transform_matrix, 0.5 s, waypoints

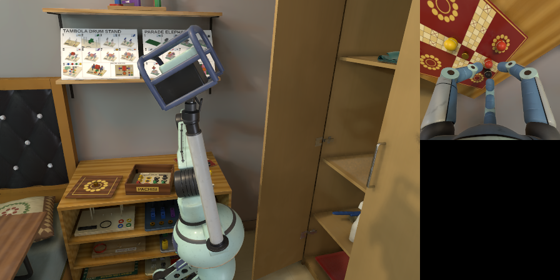R -120 -711 80, 6 -17 -98, 35 -92 18, 32, tips 0 -24 147, 21 12 147, -21 12 147. Base. Camera 86 1085 858, -18 -91 -36, -98 19 1
matrix: 0.933 0.354 0.061 -0.120 0.359 -0.917 -0.172 -0.711 -0.005 0.183 -0.983 0.080; gripper: 0.032; thumb: 0.000 -0.024 0.147; index: 0.021 0.012 0.147; middle: -0.021 0.012 0.147
base: 0.000 0.000 0.000

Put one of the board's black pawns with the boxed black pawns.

matrix: 0.933 0.351 0.075 -0.147 0.359 -0.912 -0.198 -0.750 -0.001 0.212 -0.977 0.054; gripper: 0.031; thumb: 0.000 -0.024 0.146; index: 0.021 0.011 0.146
